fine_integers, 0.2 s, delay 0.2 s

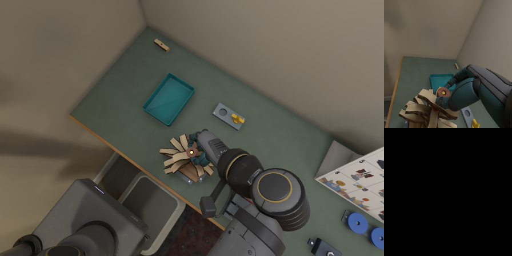R 450 -76 316, -32 27 -91, 64 77 0, 11, tips 14 22 105, 13 56 105, 6 37 58. Base. Camera 416 -97 729, 19 13 -97, 57 -82 0
44951,-7587,31556,-9297,-25590,-2112,1140,1417,2222,10457,1306,5560,10495,560,3683,5767,0,0,0

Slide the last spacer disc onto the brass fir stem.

44922,-7574,30987,-9299,-25591,-2105,0,1453,2698,10362,1270,5224,10472,555,3683,5757,-7,-23,1
